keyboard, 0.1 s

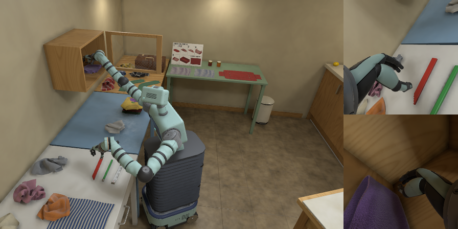R -697 790 2014, -35 87 35, -77 -48 42, 14, tips 14 49 97, 18 76 105, 4 76 105. L -424 1085 1179, -12 99 6, 89 14 -44, 42, tips 13 -12 105, 18 -67 105, 4 -67 105. Base. Camera 1227, 3 54 84, 100 -5 0

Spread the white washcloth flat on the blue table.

R> d1 r4 s1 x1
